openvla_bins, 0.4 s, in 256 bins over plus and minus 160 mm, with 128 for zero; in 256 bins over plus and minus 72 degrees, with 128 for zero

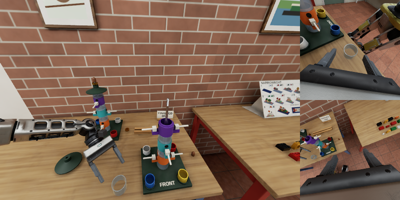R 365 22 98, 3 50 87, 100 2 -5, 79. L -153 280 406, 61 77 -19, -64 33 -70, 82. Base. Camera 499, 0 -90 -43

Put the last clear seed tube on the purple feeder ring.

128 128 128 128 128 128 182 125 135 130 128 128 128 191 128 128 128
